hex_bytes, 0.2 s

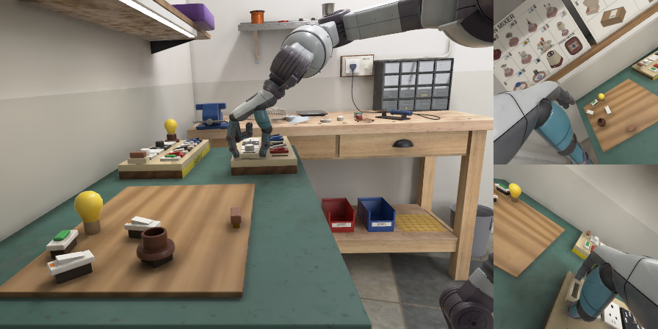R -3 198 942, -1 100 -1, -100 -1 6, 34, tips 21 21 153, 22 93 155, 9 56 78. L 4 -151 419, 0 100 0, 100 0 -7, 119, tips 22 14 152, 30 -130 154, 6 -130 154. Base. Camera 261, -1 24 97, 100 4 0

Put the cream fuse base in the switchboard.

8007FF7E0800800800B687FE7E88027FF80C801800800800800800800800800800000800800800800800800800800800800800800
